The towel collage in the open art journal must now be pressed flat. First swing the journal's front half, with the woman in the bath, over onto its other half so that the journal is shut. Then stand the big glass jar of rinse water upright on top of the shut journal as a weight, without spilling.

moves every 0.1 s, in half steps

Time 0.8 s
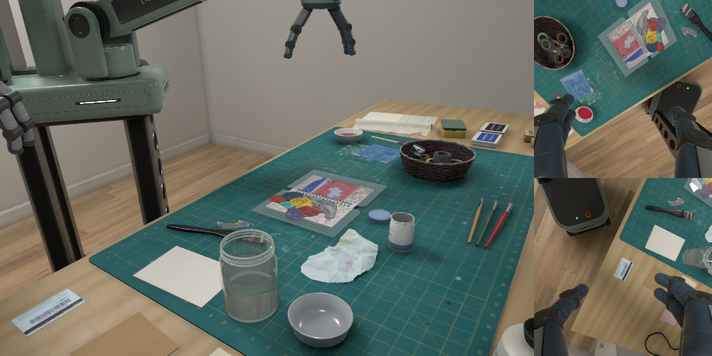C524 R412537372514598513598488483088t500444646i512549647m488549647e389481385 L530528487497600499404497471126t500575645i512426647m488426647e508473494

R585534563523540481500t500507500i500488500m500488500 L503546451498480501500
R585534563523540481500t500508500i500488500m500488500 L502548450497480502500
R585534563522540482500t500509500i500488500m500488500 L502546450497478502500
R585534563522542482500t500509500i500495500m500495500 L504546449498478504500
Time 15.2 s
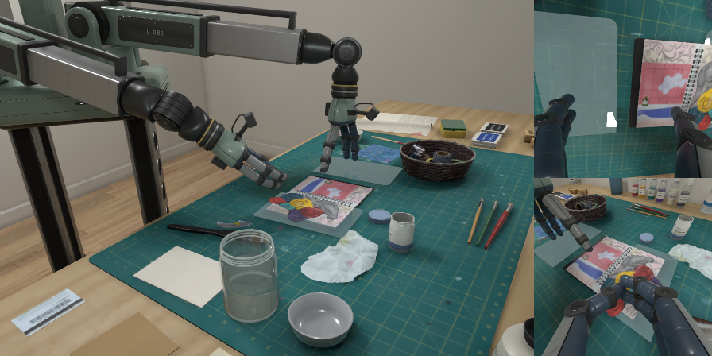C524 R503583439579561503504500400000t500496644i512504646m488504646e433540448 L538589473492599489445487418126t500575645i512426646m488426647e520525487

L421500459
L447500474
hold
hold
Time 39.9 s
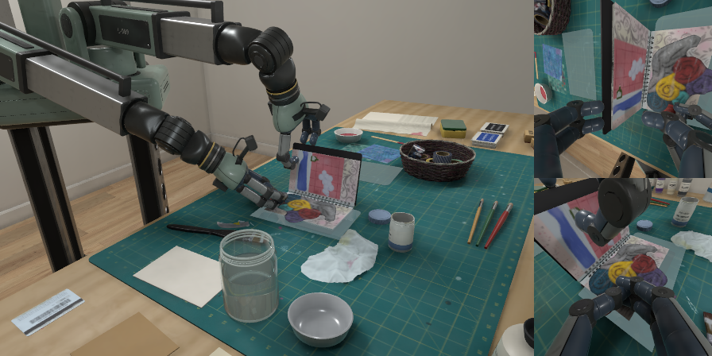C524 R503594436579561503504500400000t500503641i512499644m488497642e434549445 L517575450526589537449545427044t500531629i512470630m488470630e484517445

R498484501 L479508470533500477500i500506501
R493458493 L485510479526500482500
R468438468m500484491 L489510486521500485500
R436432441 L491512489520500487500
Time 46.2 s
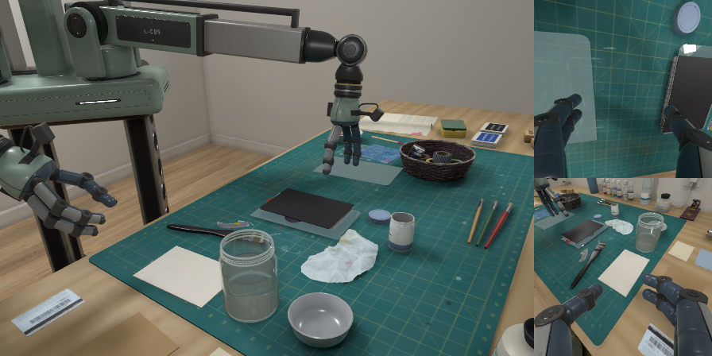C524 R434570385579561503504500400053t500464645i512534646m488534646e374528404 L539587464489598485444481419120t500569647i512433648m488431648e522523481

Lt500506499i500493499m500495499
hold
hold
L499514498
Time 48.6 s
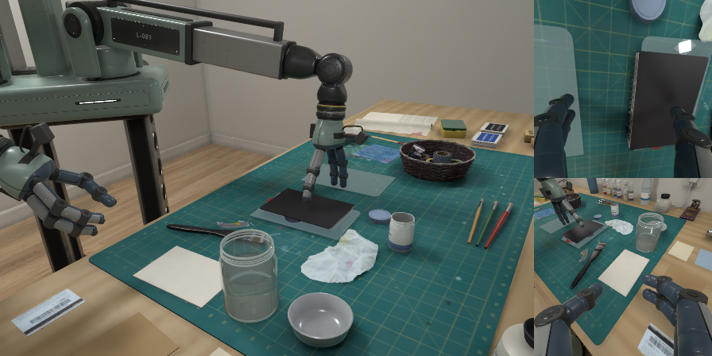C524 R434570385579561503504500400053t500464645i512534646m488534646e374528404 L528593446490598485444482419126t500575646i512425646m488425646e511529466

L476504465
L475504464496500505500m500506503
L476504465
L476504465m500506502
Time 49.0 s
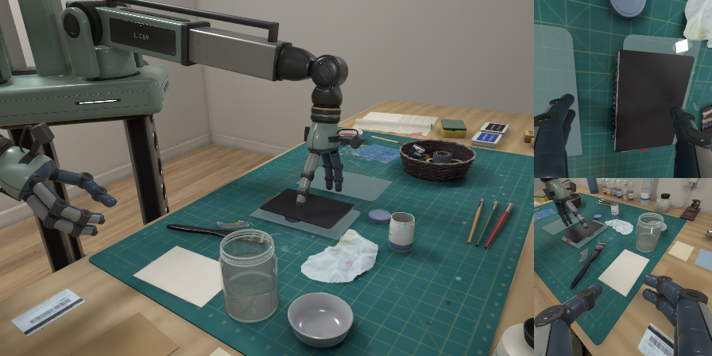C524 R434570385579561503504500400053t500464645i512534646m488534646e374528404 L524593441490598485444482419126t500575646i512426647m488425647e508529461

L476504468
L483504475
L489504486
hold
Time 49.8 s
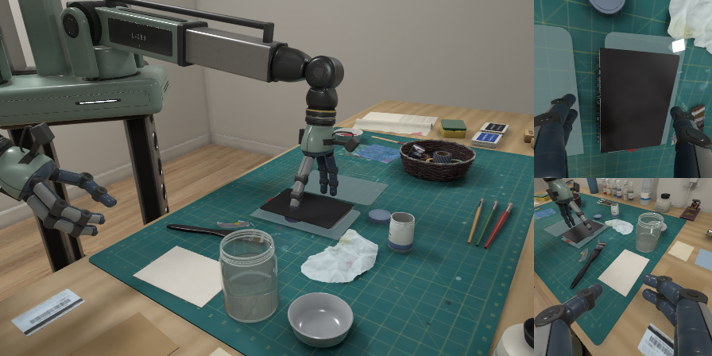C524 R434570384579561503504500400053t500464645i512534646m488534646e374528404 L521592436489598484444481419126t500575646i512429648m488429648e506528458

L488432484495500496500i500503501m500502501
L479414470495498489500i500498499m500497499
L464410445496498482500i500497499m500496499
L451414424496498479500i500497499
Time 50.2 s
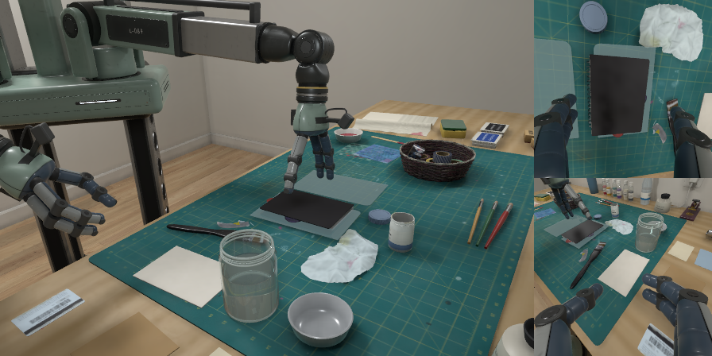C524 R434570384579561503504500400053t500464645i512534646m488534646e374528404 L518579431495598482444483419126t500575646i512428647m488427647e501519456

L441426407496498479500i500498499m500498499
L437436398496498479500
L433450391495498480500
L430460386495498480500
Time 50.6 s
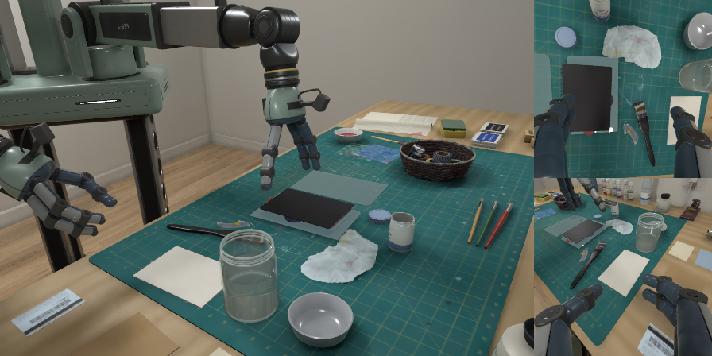C524 R434570384579561503504500400053t500464645i512534646m488534646e374528404 L508570414508598480443488419126t500575646i512426647m488426647e486510444

L429468384496498479500
L429474381496498479500
L429480381497498480500
L429484381495500480500
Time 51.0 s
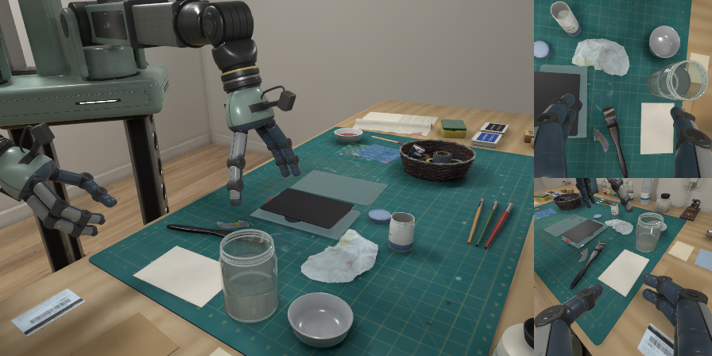C524 R434570384579561503504500400053t500464645i512534646m488534646e374528404 L497566394519596479443493418126t500576646i512426647m488426647e471507429

L428488382495498480500
L429492384496498479500
L439494401496498479500
L453496423497500480500
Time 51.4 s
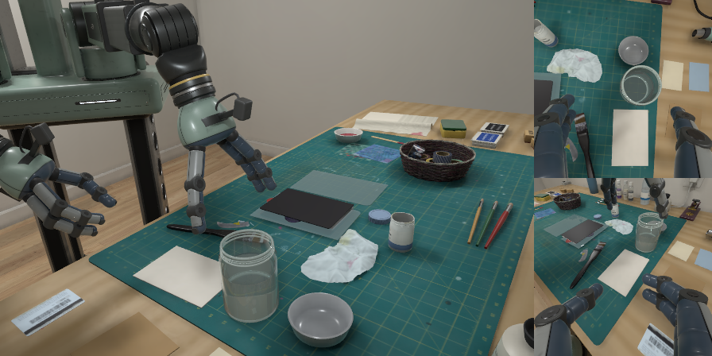C524 R434570384579561503504500400053t500464645i512534646m488534646e374528404 L486564376531592477443499418126t500576646i512426647m488426647e457507414

L470496455496500486500
L485498479
hold
hold
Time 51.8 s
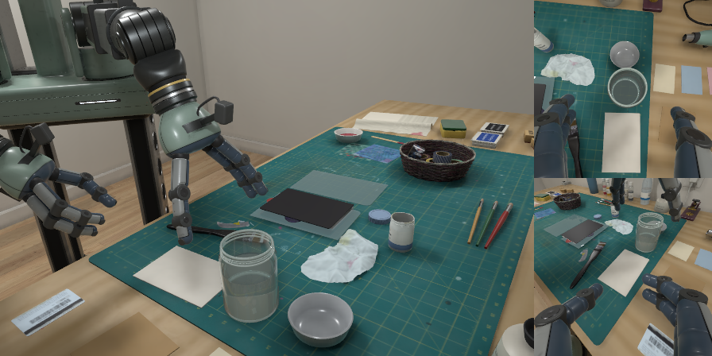C524 R434570384579561503504500400053t500464645i512534646m488534646e374528404 L484564372535591476443500418126t500576646i512426647m488426647e451508409

hold
L509524488t500494500i500506500m500506500
L519552474t500488500i500512500m500512500
L527576464t500489500i500511500m500511500
L532584464t500491499i500511499m500511499
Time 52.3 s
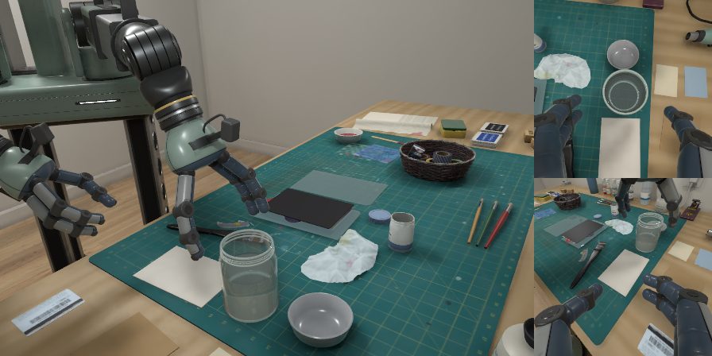C524 R434570384579561503504500400053t500464645i512534646m488534646e374528404 L486571369535591476443500418111t500565646i512437647m488437647e454514406

L527574472t500493500i500504500m500504500
L522558482t500494500i500504500m500504500
L513534490t500501501i500504501m500504501
L507516496t500490502i500514501m500514501
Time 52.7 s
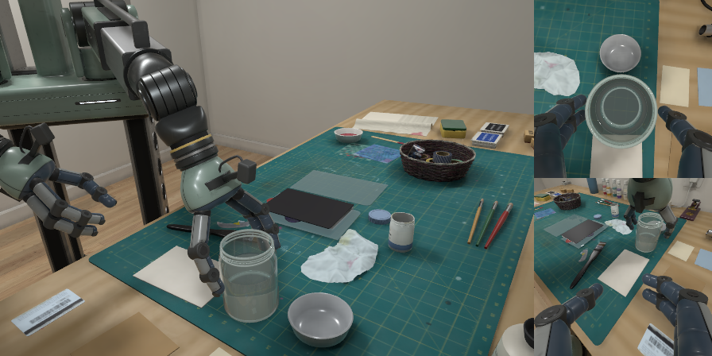C524 R434570384579561503504500400053t500464645i512534646m488534646e374528404 L490582365535591476443500418098t500558646i512444647m488443647e457523402

Lt500498500i500501500m500501500
Lt500491500i500506500m500506500
Lt500501498i500502499m500502499
Lt500492498i500510499m500510499
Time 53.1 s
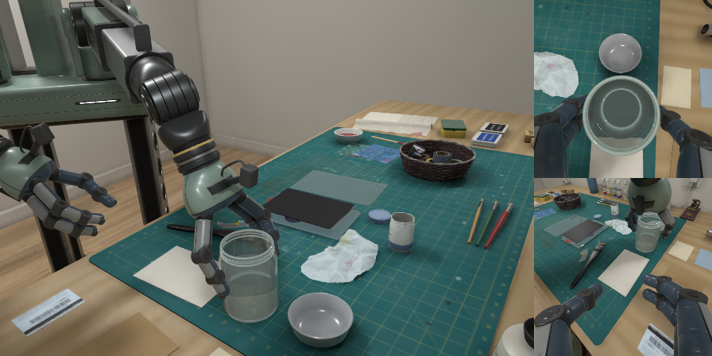C524 R434570384579561503504500400053t500464645i512534646m488534646e374528404 L491583365535591476443500418083t500552647i512451647m488451647e458524402

Lt500491499i500510500m500510500
Lt500490500i500499500m500499500
Lt500500501i500502500m500502500
Lt500486499i500514498m500514498
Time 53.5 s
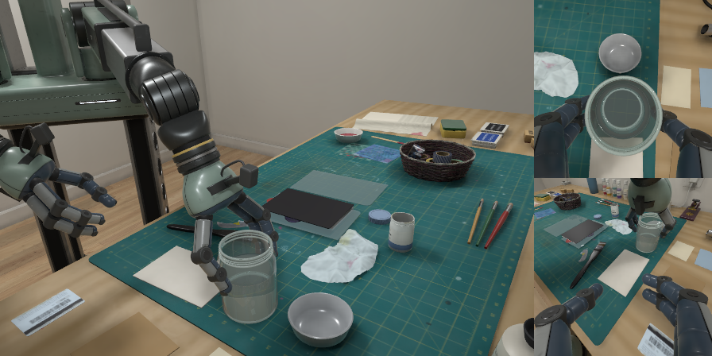C524 R434570384579561503504500400053t500464645i512534646m488534646e374528404 L490583365535591476443500418075t500547646i512454647m488454647e458524402

Lt500473495i500526496m500526496
Lt500466492i500529495m500529495
hold
Lt500463491i500531494m500531494
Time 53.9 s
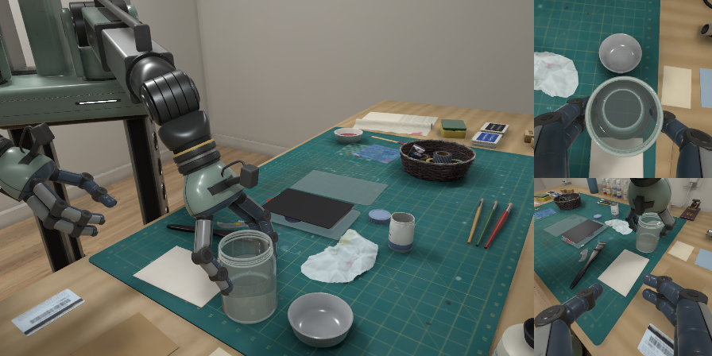C524 R434570384579561503504500400053t500464645i512534646m488534646e374528404 L491583365535591476443500418071t500545645i512457646m488457646e458524402

Lt500464491
hold
hold
hold
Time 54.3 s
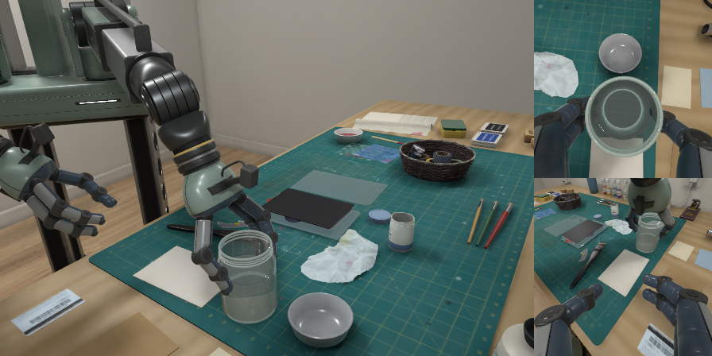C524 R434570384579561503504500400053t500464645i512534646m488534646e374528404 L491583365535591476443500418071t500545645i512457646m488457646e458524401

hold
L498496501
hold
L498494501
hold
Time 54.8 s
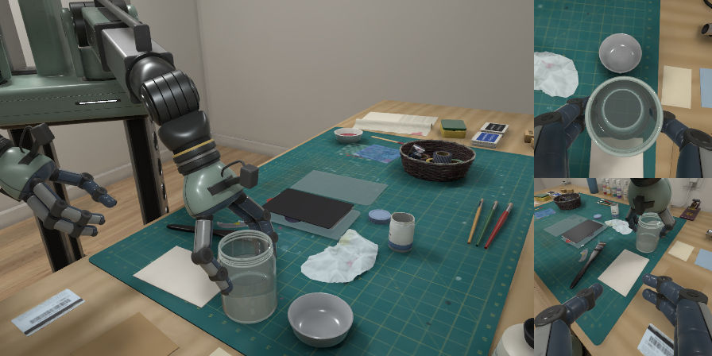C524 R434570384579561503504500400053t500464645i512534646m488534646e374528404 L491583365535591476443500418071t500545645i512457646m488457646e458524402

hold
L498480501
L500464504
L506448522
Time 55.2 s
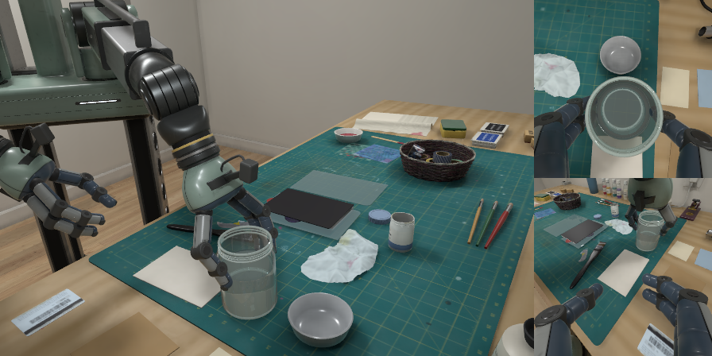C524 R434570384579561503504500400053t500464645i512534646m488534646e374528404 L491580365535591476443500418071t500545645i512457646m488457646e458522402

L515442543
L526446576
L535454603
L544466621
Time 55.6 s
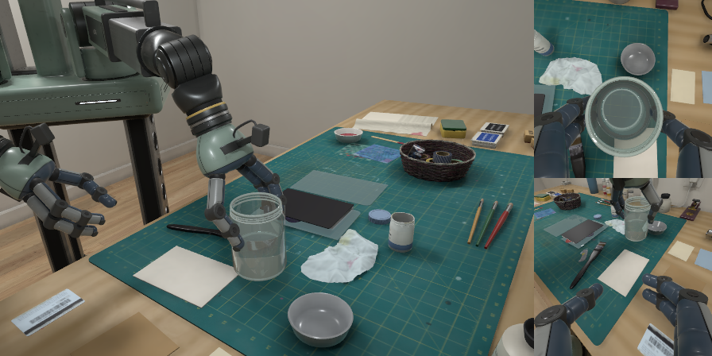C524 R434570384579561503504500400053t500464645i512534646m488534646e374528404 L495572377535591476443500418071t500545645i512457646m488457646e460516411

L547476631
L548484632
L548490632
L548494632
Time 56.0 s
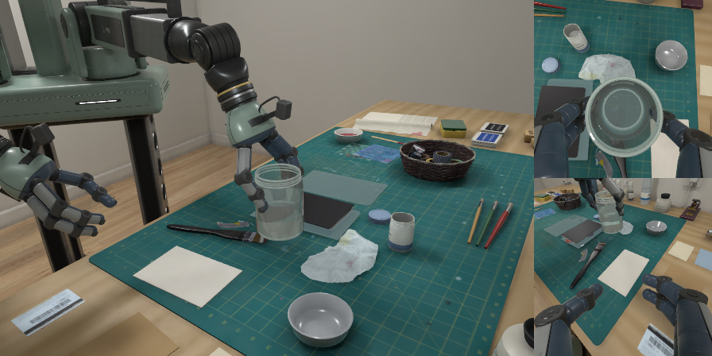C524 R434570384579561503504500400053t500464645i512534646m488534646e374528404 L504570399535591476443500418071t500545645i512457646m488457646e466513431

L548500632
L547506633
L545512630
L540518614
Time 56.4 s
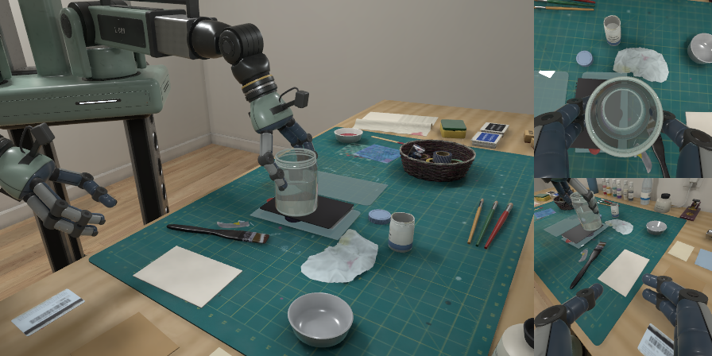C524 R434570384579561503504500400053t500464645i512534646m488534646e374528404 L512572421535591476443500418071t500545645i512457646m488457646e471514450

L533520592
L524522565
L516522544
L507520526
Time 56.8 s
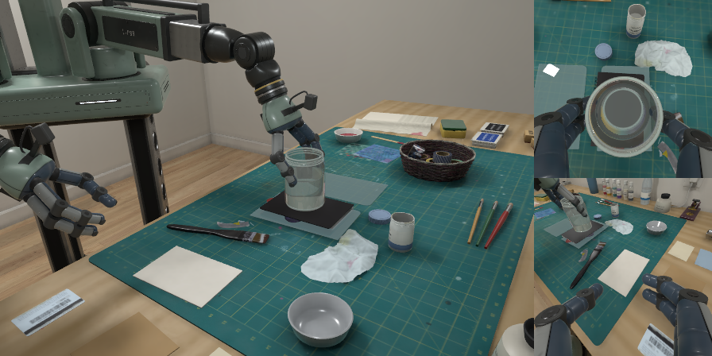C524 R434570384579561503504500400053t500464645i512534646m488534646e374528404 L516577431535591476443500418071t500545645i512457646m488457646e475518461

L502514515
L499508506
hold
hold
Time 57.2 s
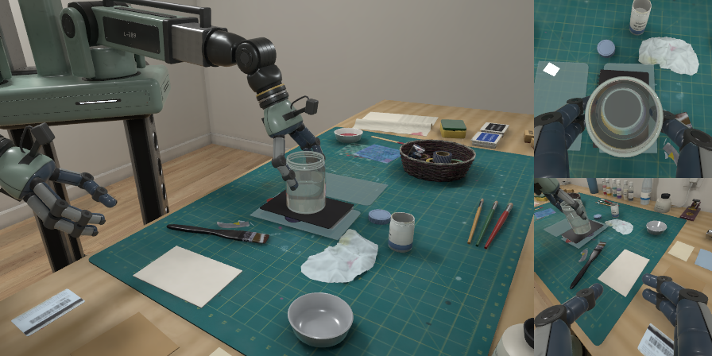C524 R434570384579561503504500400053t500464645i512534646m488534646e374528404 L516579433535591476443500418071t500545645i512457646m488457646e475520462

hold
hold
L498496501t500481498i500516499m500516499
Lt500499500i500500501m500500501
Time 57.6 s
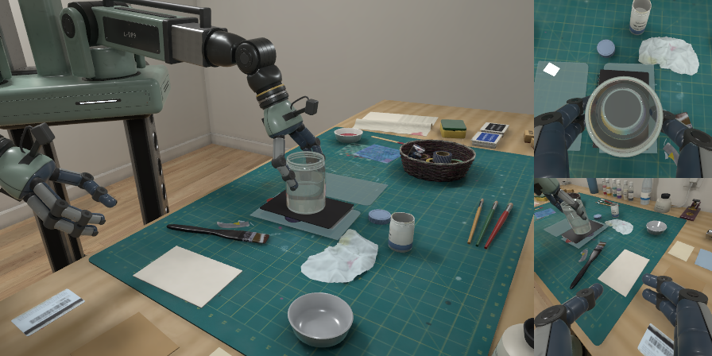C524 R434570384579561503504500400053t500464645i512534646m488534646e374528404 L516579433535591476443500418072t500545645i512457647m488456647e475520462

Lt500502500i500498500m500498500
Lt500504500i500497500m500497500
Lt500509500i500490499m500490499
Lt500513500i500487500m500487500
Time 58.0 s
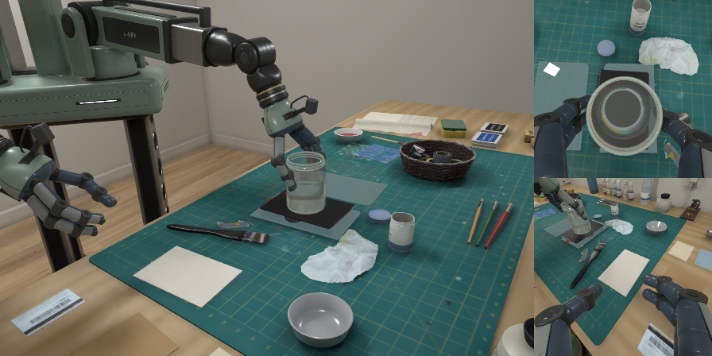C524 R434570384579561503504500400053t500464645i512534646m488534646e374528404 L516579433535591476443500418086t500553646i512450647m488450647e475520462

Lt500508500i500490500m500491500
Li500496500
hold
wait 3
L494486501t500510500i500489500m500489500
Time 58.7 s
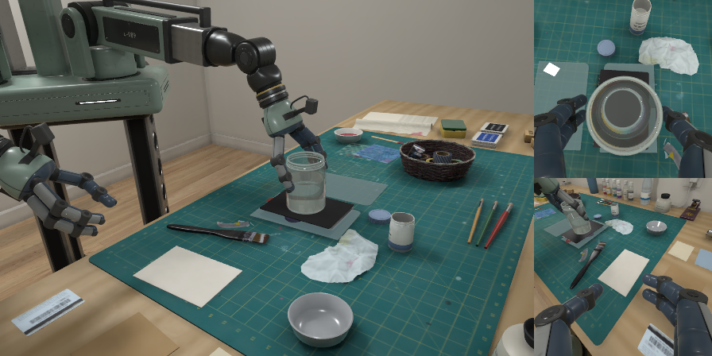C524 R434570384579561503504500400053t500464645i512534646m488534646e374528404 L516579433535591476443500418098t500558646i512443647m488443647e475520462

L486464508
L476434515
L468406520
L463388523
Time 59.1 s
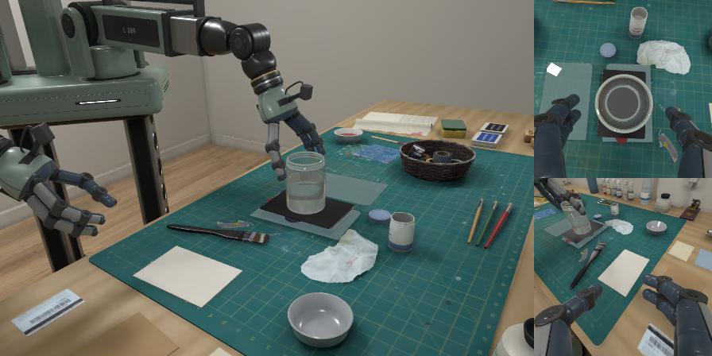C524 R434570384579561503504500400053t500464645i512534646m488534646e374528404 L513570435535591476443500418118t500568646i512433647m488433647e472513464

L463378523
L469396522
L480432513
hold
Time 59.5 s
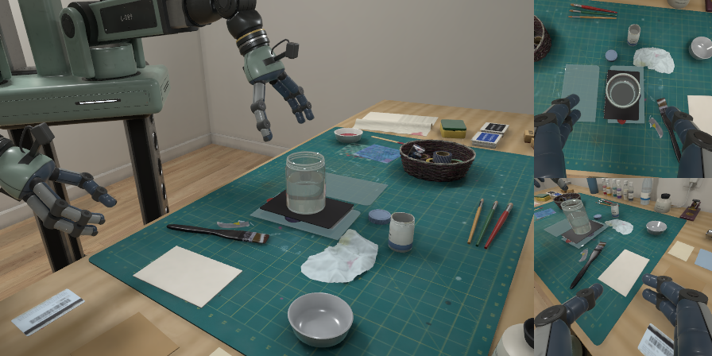C524 R434570384579561503504500400053t500464645i512534646m488534646e374528404 L508553438535591476443500418119t500568646i512433647m488433647e467500468

hold
hold
L500498500
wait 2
L500500500
hold
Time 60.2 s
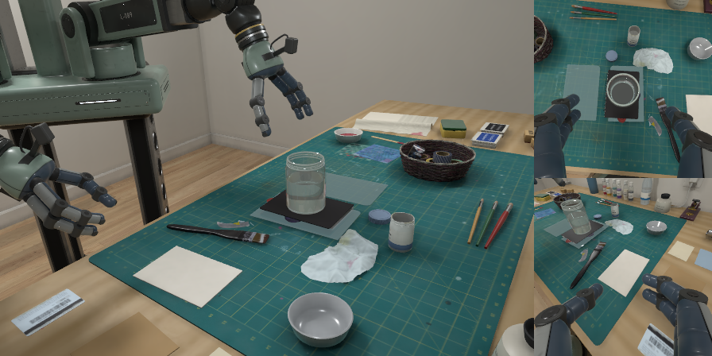C524 R434570384579561503504500400053t500464645i512534646m488534646e374528404 L508552438535591476443500418119t500568646i512433647m488433647e467499468

hold
hold
hold
hold
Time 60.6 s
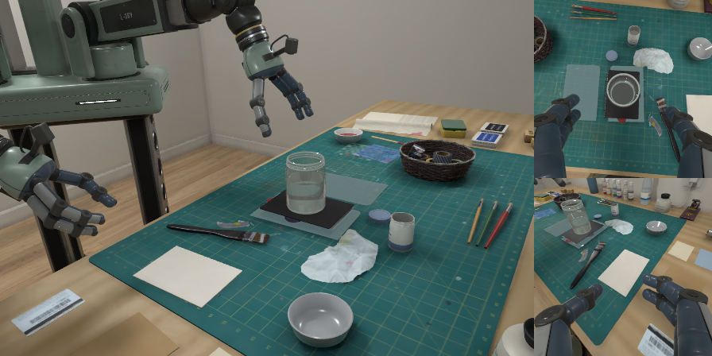C524 R434570384579561503504500400053t500464645i512534646m488534646e374528404 L508552438535591476443500418119t500568646i512433647m488433647e467499468

hold
hold
hold
hold
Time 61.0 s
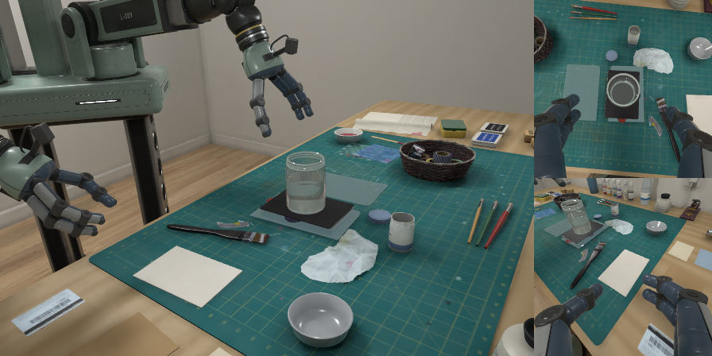C524 R434570384579561503504500400053t500464645i512534646m488534646e374528404 L508552438535591476443500418119t500568646i512433647m488433647e467499468

done
